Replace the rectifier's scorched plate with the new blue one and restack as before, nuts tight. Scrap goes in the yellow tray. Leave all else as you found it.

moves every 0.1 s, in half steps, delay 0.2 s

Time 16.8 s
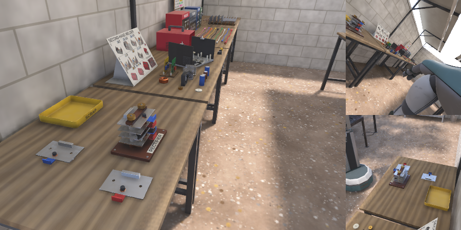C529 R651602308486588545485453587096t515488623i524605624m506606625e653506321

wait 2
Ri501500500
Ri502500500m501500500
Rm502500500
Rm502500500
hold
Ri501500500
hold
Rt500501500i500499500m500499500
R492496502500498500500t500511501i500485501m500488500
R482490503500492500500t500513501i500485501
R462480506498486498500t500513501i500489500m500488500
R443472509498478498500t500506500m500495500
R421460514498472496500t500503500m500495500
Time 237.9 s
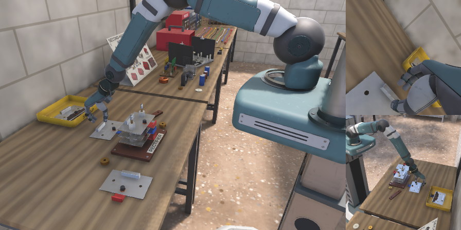C529 R427626464509599512402507517033t515523624i524571625m506571625e505504435

hold
R500512498498502500500
R500526496
R500532496
R500526498
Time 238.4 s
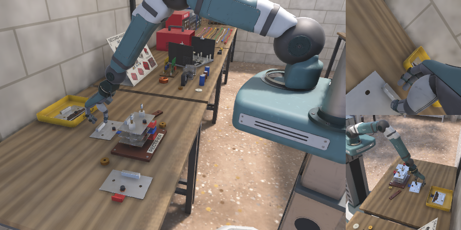C529 R427627464509599512402507518033t515523624i524571625m506571625e504505435

R500516500
hold
hold
hold
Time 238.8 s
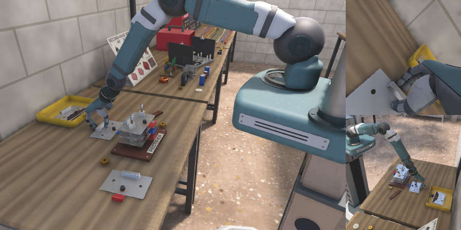C529 R427632463509599511402507518033t515523624i524571625m506571625e503509436

Rt500506500i500496500m500495500
hold
Rt500505500i500496500m500495500
Rt500505500i500496500m500495500
Rt500504500i500496500m500495500
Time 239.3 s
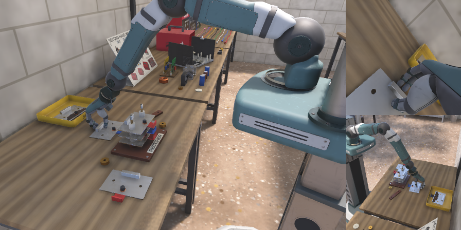C529 R427632463509599511402507518026t515527625i524568625m506567625e503510436

Rt500504500i500496500m500495500
Rt500505500i500496500m500495500
Rt500505500i500496500m500495500
Rt500505500i500495500m500495500
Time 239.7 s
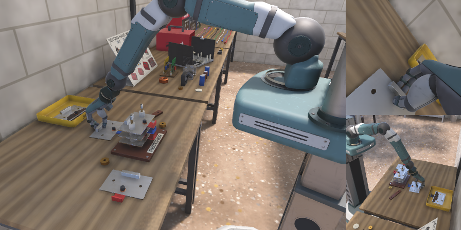C529 R427632463509599511402507518015t515532625i524563625m506561625e503510436

R502500500t500501500i500499500m500499500
Rt501509497i499497499m500496498
Rt502518493i498493497m500493496
Rt503523490i498490496m499490494
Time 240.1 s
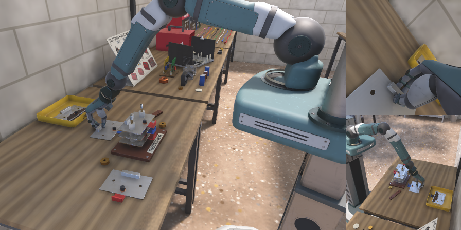C529 R427632463509599511402507518011t515534625i524561626m506558626e503509436

Ri498489496m499490495
R500500500498504502500i498488496m499489495
R500500502492512502500t502521492
R500500504488520503500
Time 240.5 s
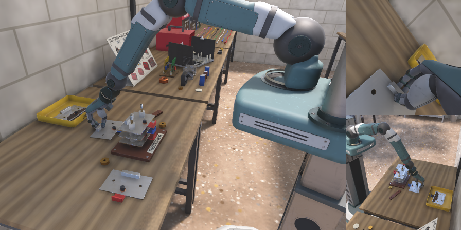C529 R427632463509599511402507518008t515537624i524561625m506558625e503509436

R502500504484528505500
R502500504484528505500
R502500504486524503500
R500494502490516502500t504522491i499493497
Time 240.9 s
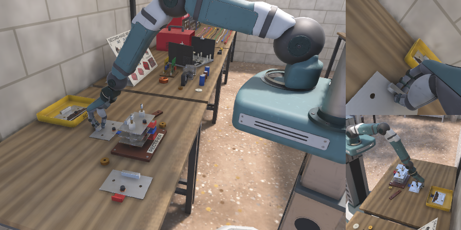C529 R427632463507600501406506533008t514536624i524559625m506558625e503509436

R502482500
R502460500
R502436500
R504414496
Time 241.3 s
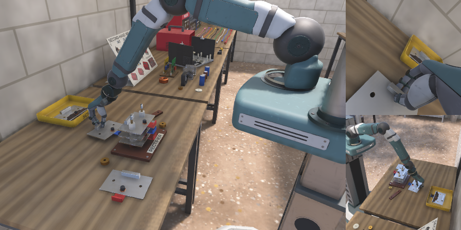C529 R427630464506600495409507541007t515536624i524558624m506558625e504508437

R510400494
R516394491
R521394489500498498500
R529402481502496498500
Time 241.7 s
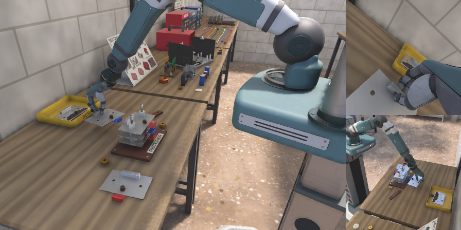C529 R429612463505600495409507541007t515536624i524558624m506557625e508495435

R543412474502494498500
R562430463502494498500
R578452456502492498500
R587474450504490496500
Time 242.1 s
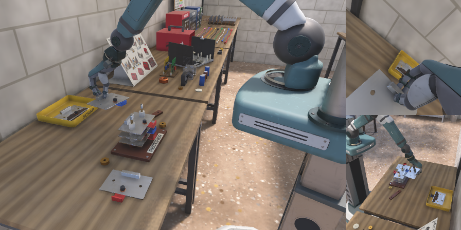C529 R436593459505600496408506539007t515536624i524558624m506557625e517478431

R587490448504488496500
R580500452502490496500
R568504459502492496500
R547510472502494498500
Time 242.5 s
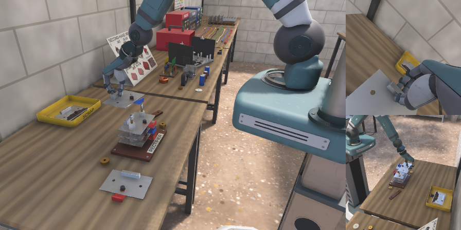C529 R453588449506600500405506532007t515536624i524558624m506557625e528466425

R525518483
R508518492
R502510496
R502502498500500498500
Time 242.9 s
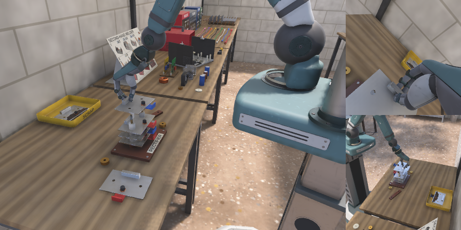C529 R462591444507600501404506529007t515536624i524558624m506557625e532462423

R502498500
hold
R498500500500498498500t501522492
R498506500502494498500
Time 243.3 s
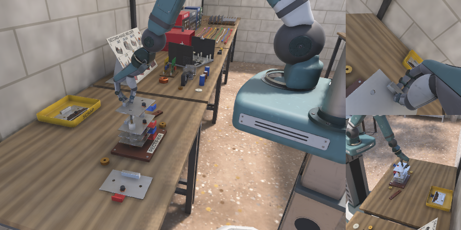C529 R462592444508600501404507529007t515536624i524558624m506557625e531463423

R498510500504492498500
R498510502504492496500
R498506500
R498502500
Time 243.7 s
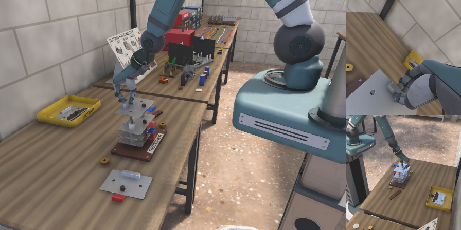C529 R462593444509600503403508525007t515536624i524558624m506557625e530464423

hold
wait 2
R500500500500500498500
R500502500498500496500
R500506500
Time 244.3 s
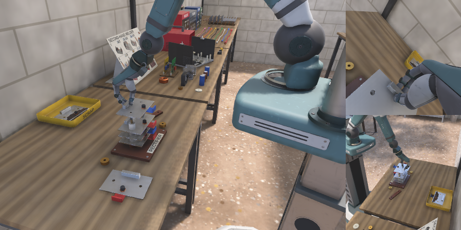C529 R462594444510599504403508524007t515536624i524558624m506557625e529464423

R500510500
R500510500
R502508500
R502504500
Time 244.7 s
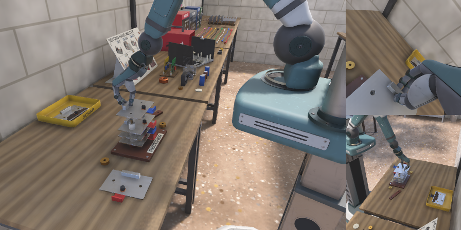C529 R462596444511599503403510524007t515536624i524558624m506557625e528465424

R500502502
hold
R500498500t501522491i499493498
hold
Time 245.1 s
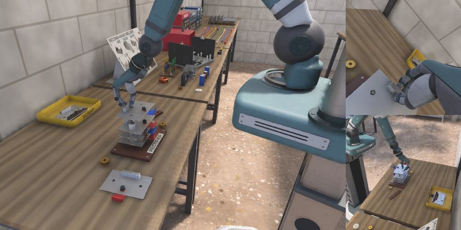C529 R462597444511599503403510524007t515536624i524558624m506557625e527466424

hold
R500508502
R500516504
R498518502
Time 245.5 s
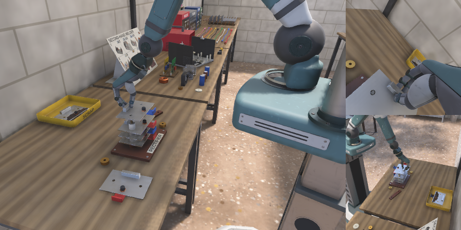C529 R462597444511599503403510524007t515536624i524558625m506557625e527466424

R498514500
R498510498
R498508498
R500506498
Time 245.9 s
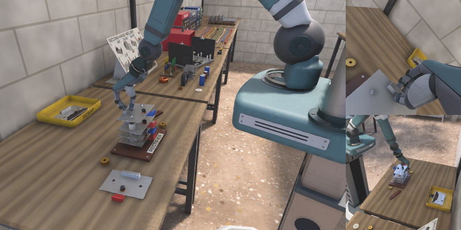C529 R461600444512599503403510524007t515536624i524558625m506557625e525468425

R500506500
hold
hold
hold
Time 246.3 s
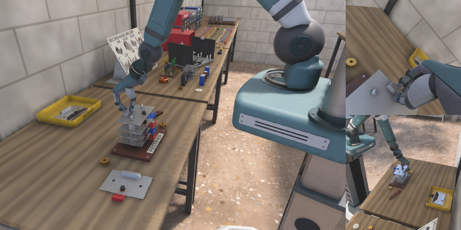C529 R462602444511599503403510524007t515536624i524558625m506558625e524469425

R502500500502500502500
R502504500502500506500
R502506500502500506500
R502506500502500504500
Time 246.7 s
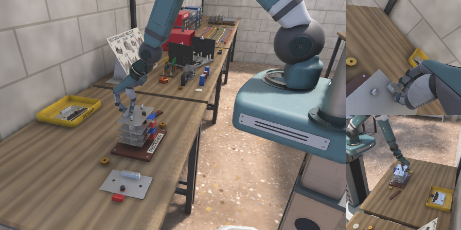C529 R462602444511599504403510524007t515536624i524558625m506558625e524469425

hold
R502500500
hold
hold
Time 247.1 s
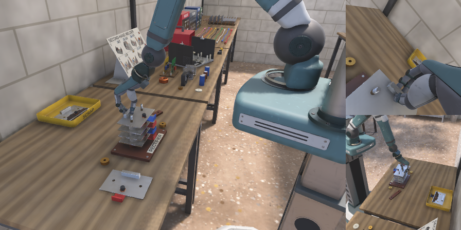C529 R462603444507600505403506524007t515536624i524558625m506558625e523470425

R500500500t501517494i499495498m500491496
Rt500506499i500498500m500497499
Rt500499500i500501500m500501500
Rt500497500i500503500m499503500
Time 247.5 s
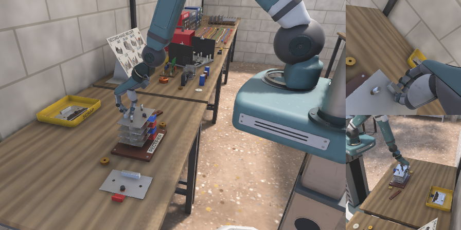C529 R462603444507600505403506524007t515536624i524559625m506558625e523470425

Rt500496500i500505500m500505500
R500500500500500502500t500484499i500516500m500516499
Rt500486499i500512500m500513499
Rt500491500m500508500
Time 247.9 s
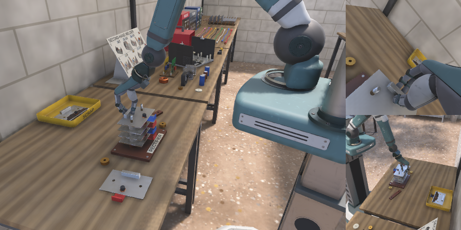C529 R462603444508600505403506524013t515533625i524562625m506561626e523470425

hold
hold
R500498500i499500500
R500486500
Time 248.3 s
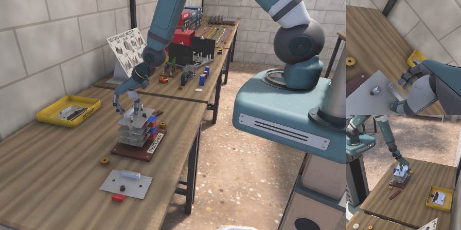C529 R462603444507600505403505524039t515520625i524573625m506573625e523470425

R500472500
R502454504
R508446510500502500500
R515458531500510502500
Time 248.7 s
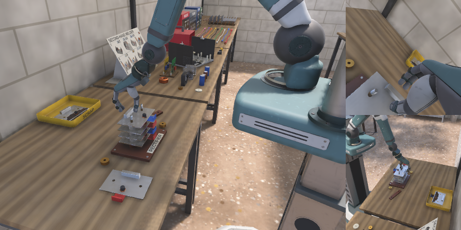C529 R462600444507600505403505524039t515520625i524574625m506573625e525468425

R524480551498516502500
R530502576498522504500
R538518590500526504500
R541534594500526504500
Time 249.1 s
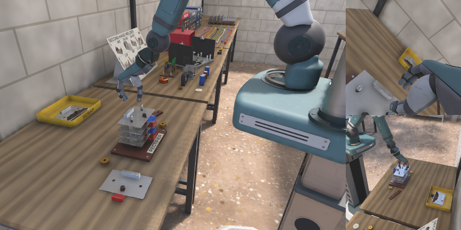C529 R465593451506600504405504532039t515520625i523574625m506573625e532463425

R542546592500524502500
R542554592500524502500
R540554592500524502500
R542554590502522502500
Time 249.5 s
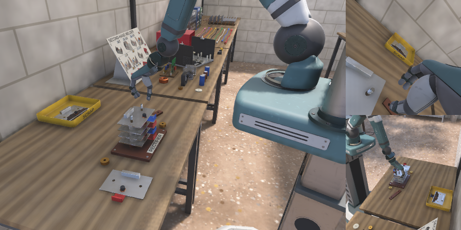C529 R473600469504600502412502548038t515520625i523574625m506573625e531467435

R542554590502522502500
R540554588502522502500
R536554584502520502500
R529560563502514502500
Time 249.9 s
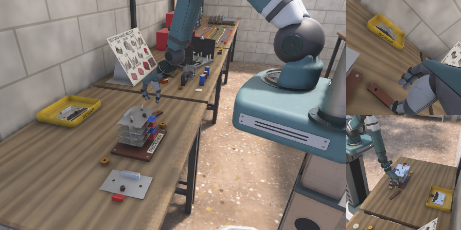C529 R481611487503600502422501562038t515520625i523574625m506573625e530476448

R520562541500510500500
R511552521500504500500
R506538508
hold
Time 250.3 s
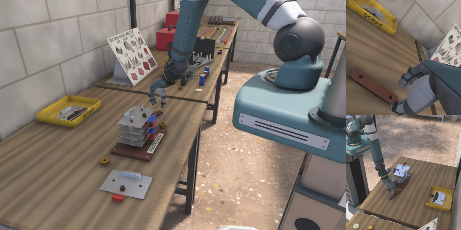C529 R486624499503600501428501569038t515520625i523574625m506573625e529487458

R502506500
R500500500
hold
R500502500
R498512500502498500500
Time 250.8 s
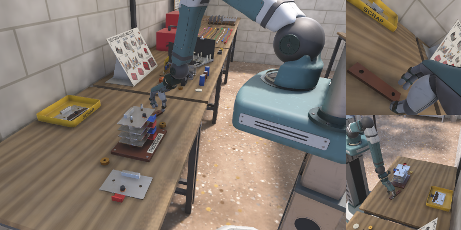C529 R486627499502600502428500569038t515520625i523574625m506573625e528491460

R496524500502496498500
R496530500
R500526500
R502516500
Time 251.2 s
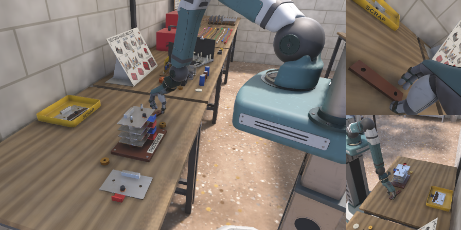C529 R486631499503600503427500568038t515520625i523574625m506573625e527493461

R500506500
hold
Rt500501499
Rt500506499i500496500m500495500
Rt500506500
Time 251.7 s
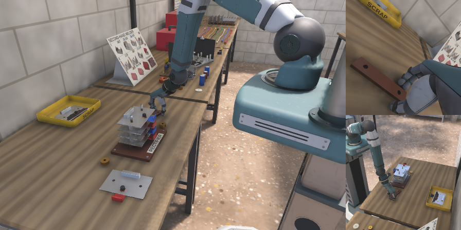C529 R486633499503600503427500568039t515520625i523573625m506573625e526496462

Rm500495500
Rt500503500i500496500m500495500
Rt500504500i500496500m500495500
Rt500504500i500496500m500495500
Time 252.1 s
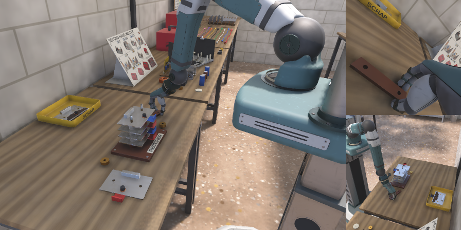C529 R485633499503600503427500568029t515525624i523570625m506568625e526496462

Rt501500500i500495500m500499500
Ri500496500
Ri500496500
Ri500495500
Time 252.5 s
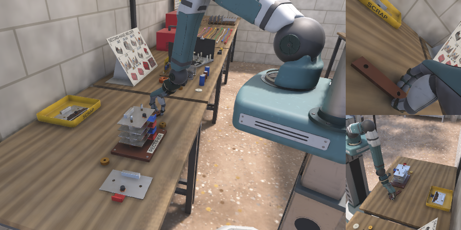C529 R485633499503600503427500568025t515525625i524565625m506565626e526496462

Rt500501500i500495500
Ri500496500
Rt500509498i500497498m500496498
Rt501517496i499493497m500492497
R502502498t502522494i498491497m500490496
R502488500t502520494
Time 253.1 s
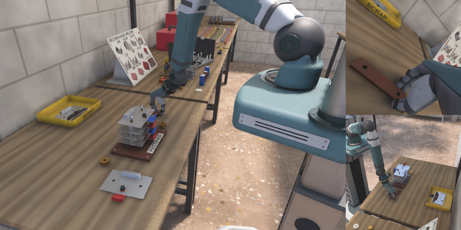C529 R485633499503600503427500568024t515525625i524562626m506564625e526496462

R500468500t502520494i498490497
R500438498
R498414492500498500500
R497398486
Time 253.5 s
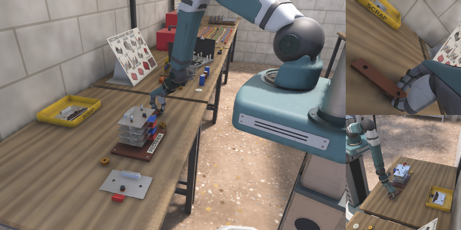C529 R486631499503600503427500568021t515527624i523563626m507564625e527494461

R495390480500496500500
R493390474500494500500
R490392463500492500500
R485408443500486498500
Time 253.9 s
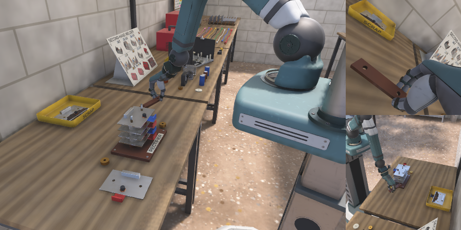C529 R485611497503600503426500567021t515527624i523563625m507564625e533478453

R478424425502482498500
R473452407502476500500
R469476396502474500500
R467492390502472500500
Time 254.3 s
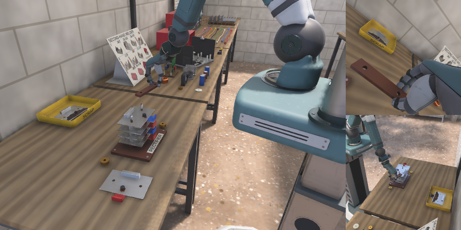C529 R482591486503600505420499560021t515527624i523563625m507564625e540463440

R467496390502470500500
R471500400502472500500
R476504419502478500500
R483514445500486502500
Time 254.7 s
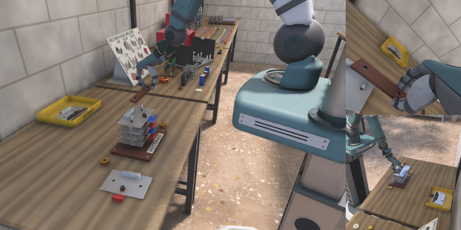C529 R476588465502600508410498543021t515527624i523563625m507564625e540459430

R489522469500492500500
R495518486
hold
hold
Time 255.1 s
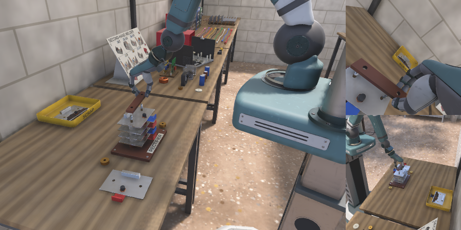C529 R473590453501600509405498532021t515527624i523563625m507564625e537460426

hold
R498504498500500502500
R498508498500502504500
R500508498
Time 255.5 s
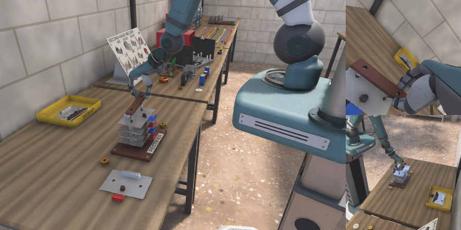C529 R473591453501600509405498531021t515527624i523563625m507564625e536460426

hold
R500500500
hold
hold
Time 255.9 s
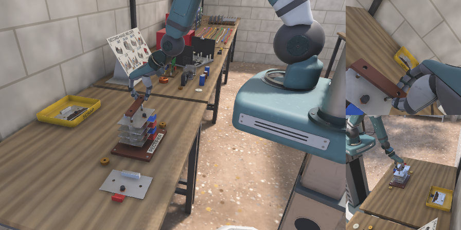C529 R473593452499600509405496532021t515527624i523563625m507564625e535461426

R500506500
R500510500
R500514500
R500512500
R500512500
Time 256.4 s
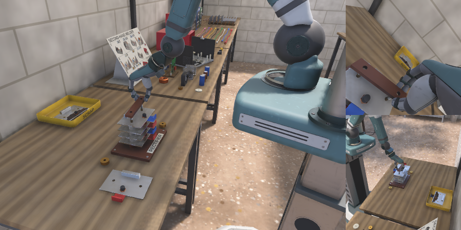C529 R472594453499600509405496532021t515527624i523563625m507564625e534462427

R500512500
R500512500
R500510500t503519495m499491497
R500506500
